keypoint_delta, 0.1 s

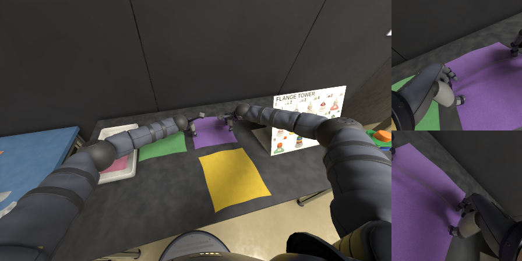R 202 565 579, 9 100 0, -18 1 98, 28, tips 15 17 124, 15 76 125, 7 43 74, -10 40 66, -21 39 59. L -4 566 542, 37 93 6, 18 0 -98, 27, tips 15 -17 124, 15 -76 125, 6 -44 74, -10 -40 66, -22 -39 60. Base. Head -8 46. Camera 580, 0 72 70, 100 0 0

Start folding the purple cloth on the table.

R500503500499501505501501496t500500500i500500501m500500499r500500500l501501499 L500505500501500494499500503t499501501i499500500m500501500r500500499l500500500 B500500500
